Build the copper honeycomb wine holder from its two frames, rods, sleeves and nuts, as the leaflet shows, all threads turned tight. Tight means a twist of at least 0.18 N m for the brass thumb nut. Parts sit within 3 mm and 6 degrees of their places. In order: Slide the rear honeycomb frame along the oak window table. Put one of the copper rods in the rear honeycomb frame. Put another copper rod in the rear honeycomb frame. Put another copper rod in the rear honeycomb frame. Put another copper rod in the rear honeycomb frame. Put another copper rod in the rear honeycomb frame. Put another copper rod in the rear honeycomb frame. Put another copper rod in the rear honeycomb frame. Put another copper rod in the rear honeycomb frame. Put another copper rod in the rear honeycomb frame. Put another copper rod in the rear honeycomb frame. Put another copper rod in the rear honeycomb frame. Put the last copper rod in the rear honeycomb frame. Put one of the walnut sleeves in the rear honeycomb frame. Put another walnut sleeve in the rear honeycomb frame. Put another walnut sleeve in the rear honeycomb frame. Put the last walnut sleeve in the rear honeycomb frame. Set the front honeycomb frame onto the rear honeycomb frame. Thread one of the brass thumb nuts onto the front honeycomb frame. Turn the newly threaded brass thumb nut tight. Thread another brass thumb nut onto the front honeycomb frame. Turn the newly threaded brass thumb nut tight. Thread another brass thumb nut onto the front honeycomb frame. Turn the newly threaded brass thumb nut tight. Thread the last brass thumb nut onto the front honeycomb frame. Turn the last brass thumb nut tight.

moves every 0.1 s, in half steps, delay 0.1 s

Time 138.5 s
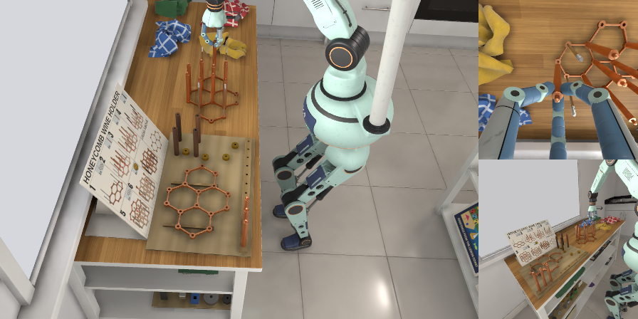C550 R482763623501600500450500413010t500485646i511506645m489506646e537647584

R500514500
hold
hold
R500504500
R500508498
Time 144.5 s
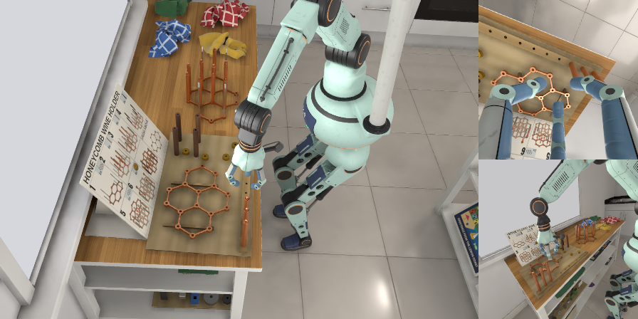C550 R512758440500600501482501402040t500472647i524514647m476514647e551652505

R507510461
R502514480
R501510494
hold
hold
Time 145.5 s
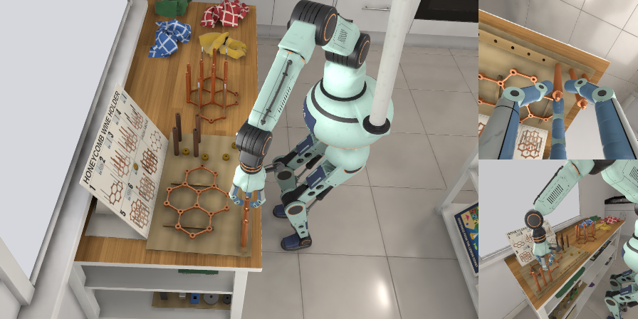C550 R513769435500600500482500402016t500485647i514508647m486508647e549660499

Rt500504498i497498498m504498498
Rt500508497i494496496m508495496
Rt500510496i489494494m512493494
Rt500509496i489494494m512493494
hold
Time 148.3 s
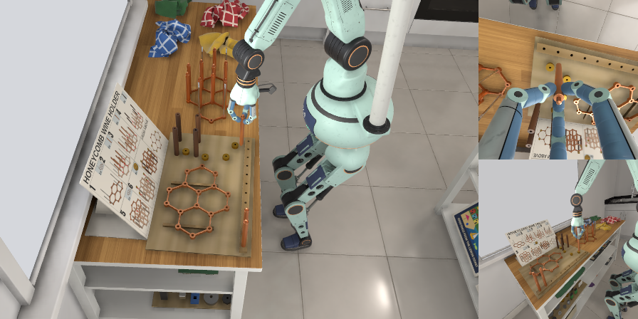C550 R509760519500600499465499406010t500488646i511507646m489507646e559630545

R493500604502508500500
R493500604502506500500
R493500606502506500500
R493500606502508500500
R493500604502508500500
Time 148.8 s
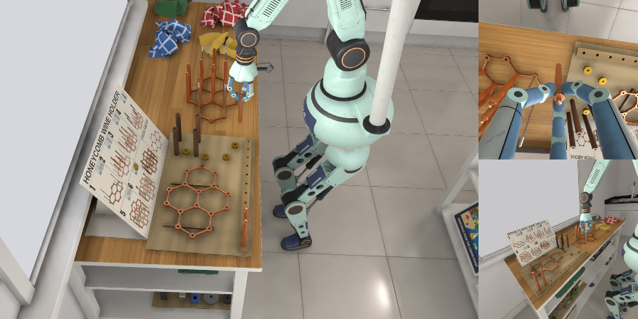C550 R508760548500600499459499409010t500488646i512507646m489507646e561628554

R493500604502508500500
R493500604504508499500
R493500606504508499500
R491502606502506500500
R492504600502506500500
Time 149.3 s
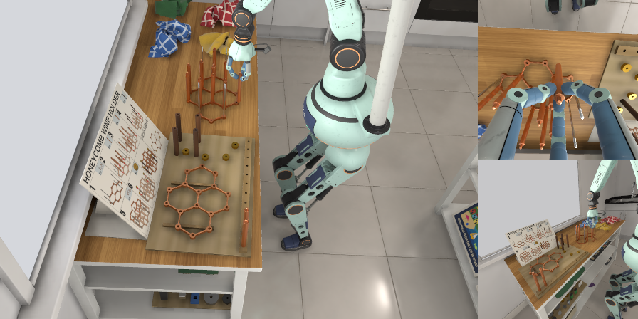C550 R507761576500600499452499412010t500488646i512507646m489507646e559629561

R493504594
R494510578
R495516558
R496522530
R497522510
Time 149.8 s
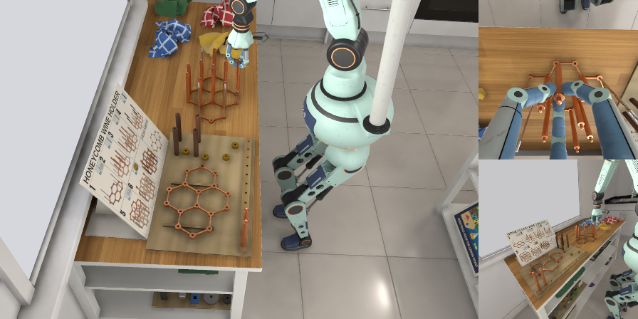C550 R506764595500600500451500413010t500488646i512507646m489507646e553633569

R500514500
hold
R500500500
hold
hold
R498502502
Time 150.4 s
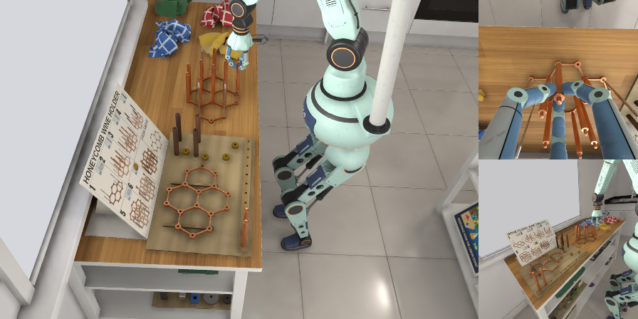C550 R506766595500600500451500413010t500488646i512507646m489507646e552633569

R498506502
R496508501t501508496i490496495m512494493
R496506501
R498504500
R500504500
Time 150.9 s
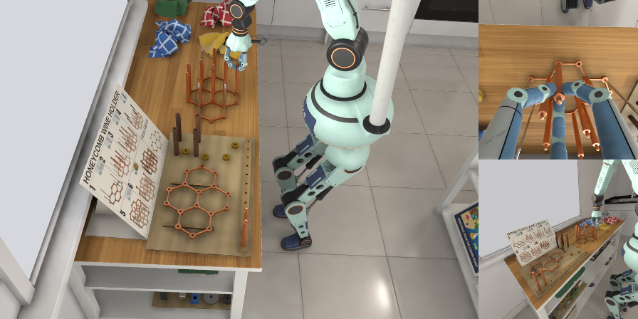C550 R505768595500600500451500413010t500488646i512507646m489508646e550634570

hold
R500502500
hold
hold
R502500500
hold
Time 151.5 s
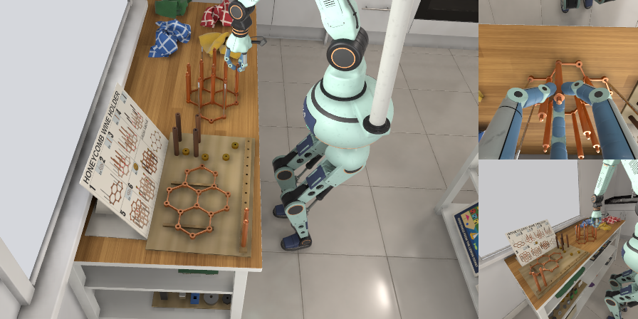C550 R506768595500600500451500413010t500488646i512507646m489508646e550635570

R502498500
hold
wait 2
R500502498
hold
R500504500
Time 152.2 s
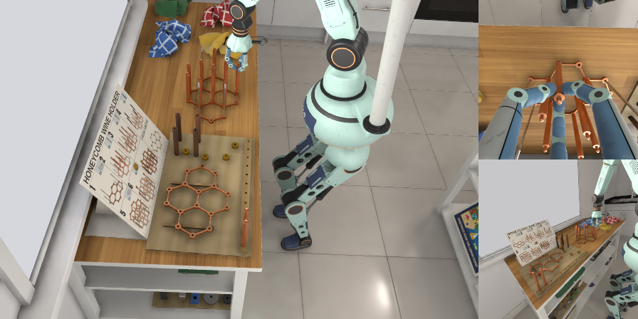C550 R506768595500600500451500413010t500488646i512507646m489508646e550634570

R500504500
R500506500
R500508500
R500508500
R500508500
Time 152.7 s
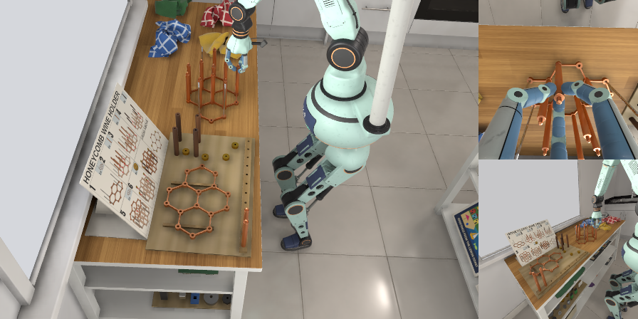C550 R506770595500600500451500413010t500488646i512507646m489508646e548635571

R500508500t501508496i489496495m512493493
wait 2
Rt501504498i494498498m506496497
R500500500t500499500i500499500m501500500
Rt500498500i502501500m498501500
R500496500t500496500i504502500m497502500
R500480500t500489500i509506500m491505500
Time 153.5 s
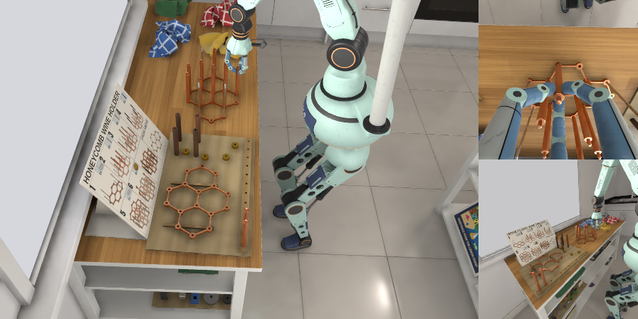C550 R506771595500600500451500413014t500486646i513508646m487508646e548636571

R500458496t500486500i512507500m488506500
R500440480i508505500m491505500
R501434458t500495500m495502500
R505446430
R505460406498498500500
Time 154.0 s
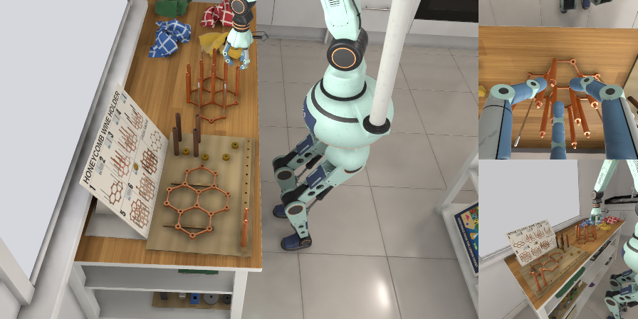C550 R506757588500600501451501413039t500472646i524514646m476514646e560629563

R505476394498494500500
R505488390498492500500
R508498388498492498500
R506504388498494500500
R506506388498492500500
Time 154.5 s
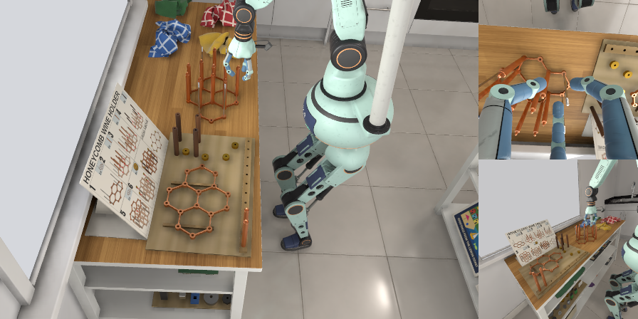C550 R507753559500600501456501410039t500472646i524514646m476514646e567626556

R506504388498492500500
R506504386498492500500
R506506388496492500500
R506506386496492500500
R506506388498492500500
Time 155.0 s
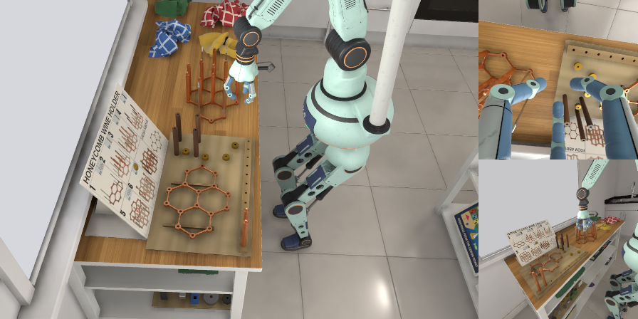C550 R509754529500600501462501407039t500472646i524514646m476514646e564628549

R506506386498492500500
R504506386498492500500
R504506386496492500500
R506506388496492500500
R506506388498492500500
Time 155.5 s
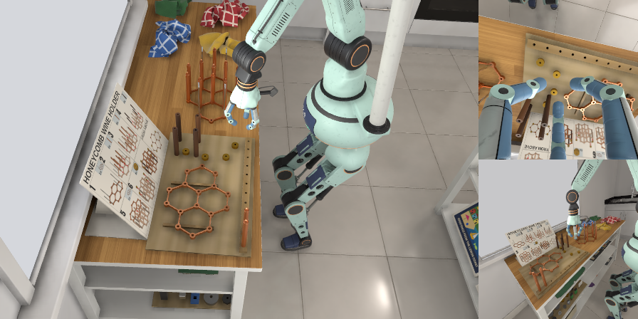C550 R510755498500600501469501405039t500472646i524514646m476514646e558633536

R506506386498492500500
R506506386498494500500
R508504388498494500500
R506504388498492500500
R506506388498492500500
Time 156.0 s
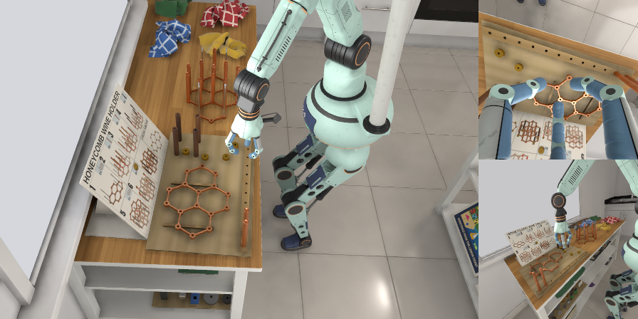C550 R511756468500600501475501403039t500472646i524514646m476514646e553641520

R506506388498492500500
R505506390498492500500
R505506392498494500500
R504506400498496500500
R504506416
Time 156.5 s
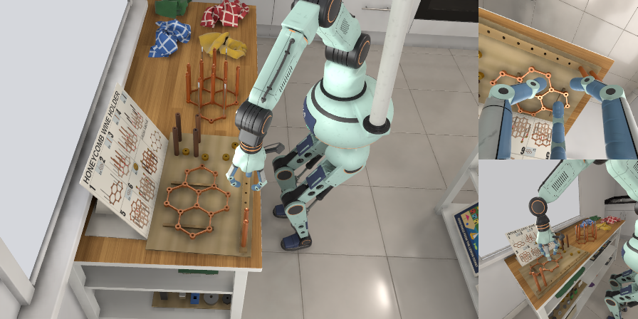C550 R512757438500600501482501402039t500472646i524514646m476514646e551655502

R504506434
R503510458
R500514480
R499510494
R500504498
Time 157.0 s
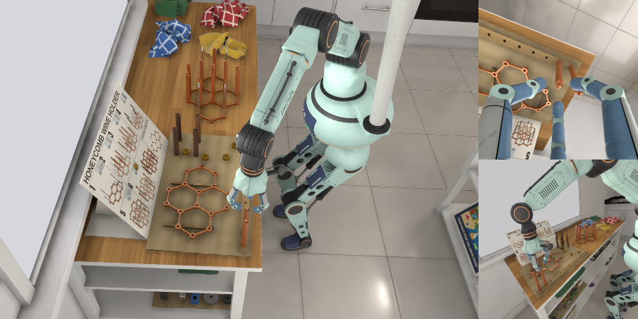C550 R513760425500600501482501402039t500472646i524514646m476514646e551663495

hold
hold
R500528502t500506500i496497500m505497500
R498550502t500512500i491494500m510494500
R498544500t500512500i491494500m510494500
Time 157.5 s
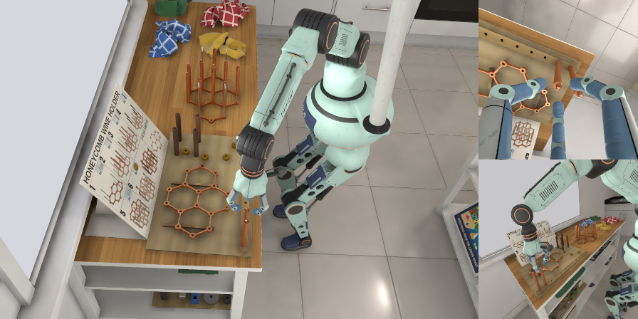C550 R513764425500600500482500402035t500475647i522513646m478513647e550665493

R500522498i490494500m509495500
R500508500t500505500i496498500m505497500
Rt500503500i496498500m503498500
Rt500503499i497499498m504498498
Rt500506497i492496496m508495495
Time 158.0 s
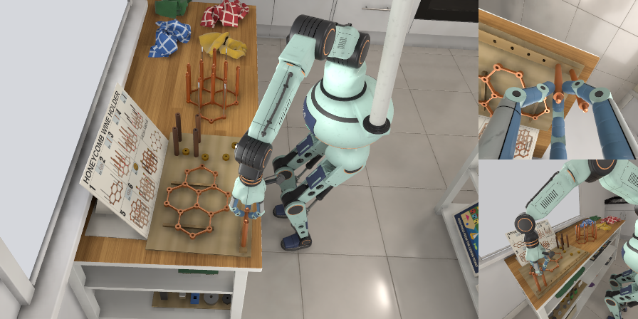C550 R513769425500600500482500402013t500486647i513507647m488507647e549666493

Rt500508496i489494494m512493493
Rt500508496i490494494
hold
Rm510494494
hold
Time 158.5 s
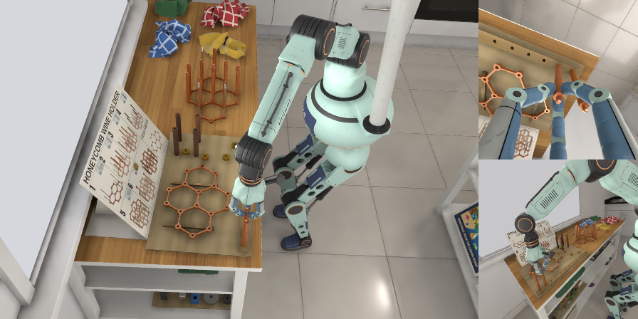C550 R513769425500600500482500402010t500487646i512506646m489506646e549666493

R500496500
R500482500
R500466504
R499456522
R499456544
R497466576500502500500
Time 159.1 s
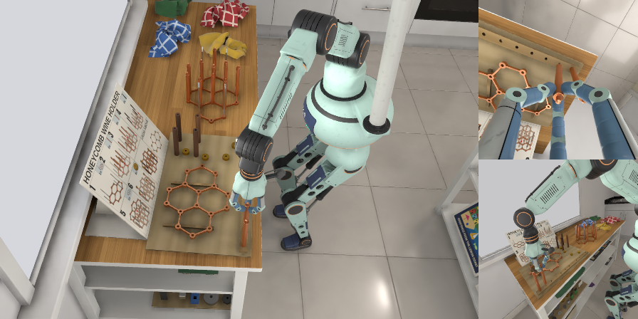C550 R512762428500600500482500402010t500487646i512506646m489506646e551659498

R494480600500504500500
R493490608502506500500
R494496612502508498500
R495500610502508498500
R495502610502508500500
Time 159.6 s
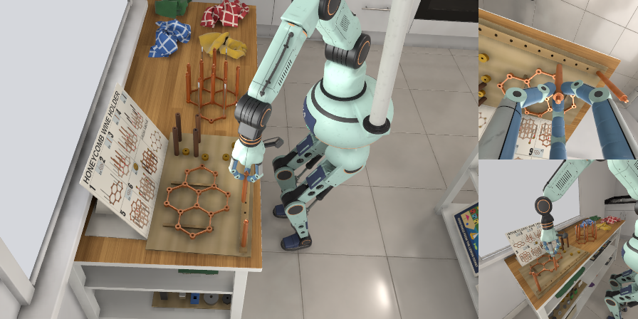C550 R511758455500600500477500403010t500487646i512506646m489506646e552644516

R495502610502508500500
R495502610502508500500
R495502610502508500500
R495502610500508498500
R495502610500508498500
